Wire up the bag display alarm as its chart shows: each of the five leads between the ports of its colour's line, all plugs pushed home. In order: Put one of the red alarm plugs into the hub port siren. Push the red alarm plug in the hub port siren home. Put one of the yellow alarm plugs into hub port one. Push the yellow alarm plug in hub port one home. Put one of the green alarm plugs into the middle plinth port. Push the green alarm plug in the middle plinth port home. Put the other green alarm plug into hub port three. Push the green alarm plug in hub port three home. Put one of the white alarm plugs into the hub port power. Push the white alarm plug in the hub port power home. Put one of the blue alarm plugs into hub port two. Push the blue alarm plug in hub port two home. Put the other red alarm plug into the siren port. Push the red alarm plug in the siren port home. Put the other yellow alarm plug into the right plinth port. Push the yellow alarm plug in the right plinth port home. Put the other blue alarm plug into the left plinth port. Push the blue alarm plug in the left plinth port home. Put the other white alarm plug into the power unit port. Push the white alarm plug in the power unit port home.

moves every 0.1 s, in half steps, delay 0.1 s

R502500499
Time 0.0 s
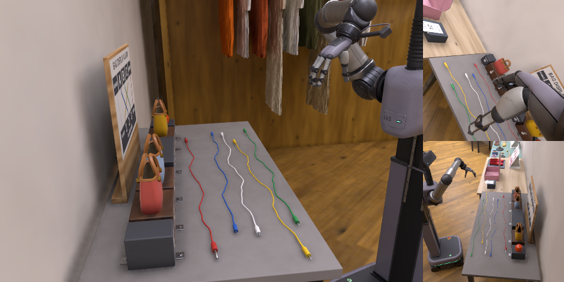C520 R581551485500600500409500459080t513490603i518589604m503590605r489590602e603516571

Rm500499500
Ri498500500m500484499r500491501
Ri496500500m500463488r500464495
Ri496500500m501454468r502447472
Rm502466464r502458456
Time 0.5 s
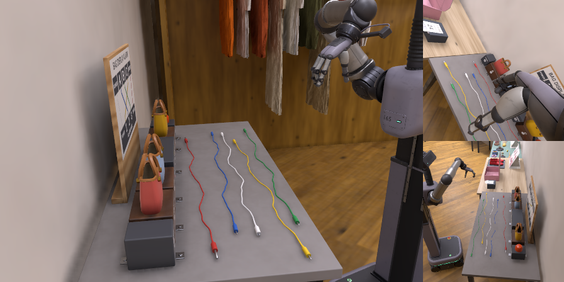C520 R581552485500600500409500459068t513490603i514589604m504551591r489551595e603516571

Rm501485474r502483465
R502498499m501496489r501497483
Rm500499494r500499494
Rt500501500i499499500m500500496r500500495
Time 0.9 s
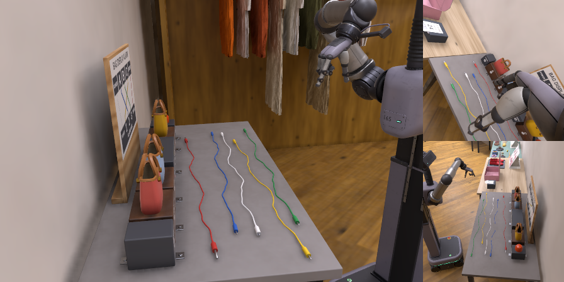C520 R581551485500600500409500459060t513489603i513588604m505536566r492533559e603516571

R490512498497502500500t500508501i499492499
R475532495493508498500t500511498i499488493
R451560495489514496500t500513492i500488489
R428584493483520493500t500512487i501490488
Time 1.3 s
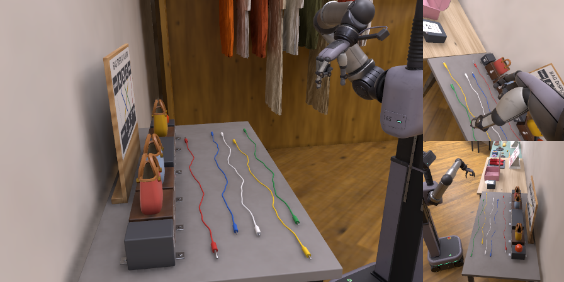C520 R578555485501600497407500462041t513502601i512573599m505537562r492534555e601517571

R411606492479524491500t500510489i501490493
R401618490477526491500t500511494i501490497
R399624490475528493500t501511498
R396626490475528495500t501505499i501495500
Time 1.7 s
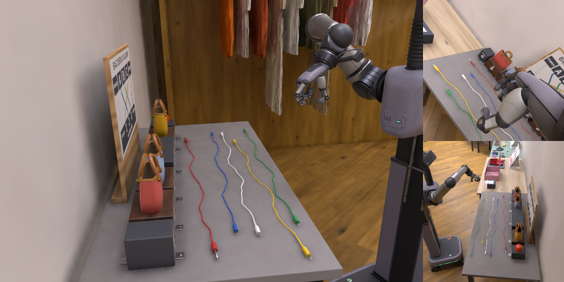C520 R564572483504599485403501475021t513515591i514562592m505537562r492534555e594524571

R396626490473528497500i500496500
R394626491473528497500i500497500
R394626491472528498500t500501500
R394628491473528499500t500504500
